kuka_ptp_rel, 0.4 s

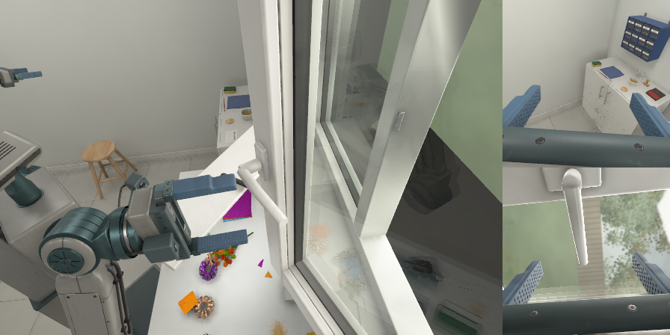R joints 71 102 94 -121 77 -73, 280 -772 1555, 76 -65 0, 0 -1 100, 110. L joints 68 107 119 -87 83 33, 324 522 1458, 94 20 -29, 20 -98 0, 110. Torso joints 671. Camera 149 -966 1849, 49 54 -68, 66 -74 -11

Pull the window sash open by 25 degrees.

R: PTP_REL {A1 -4.85, A2 7.87, A3 -0.51, A4 6.70, A5 -4.21, A6 3.23}
L: PTP_REL {A1 -0.79, A2 0.75, A3 0.03, A4 0.29, A5 -0.97, A6 0.14}
